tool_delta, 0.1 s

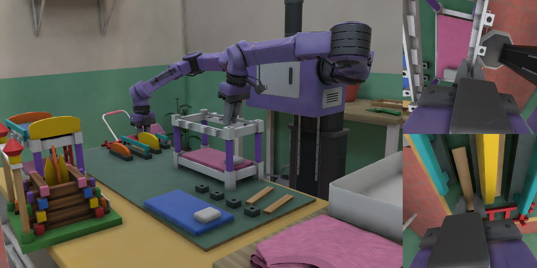R -255 419 1557, 0 100 -1, -79 0 -62, 20. L 83 261 1210, -16 97 19, 78 0 62, 17. Base. Camera 440, -1 25 97, 100 3 0

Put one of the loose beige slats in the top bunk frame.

R502499474500500500480 L499501508500500500483 B500500500
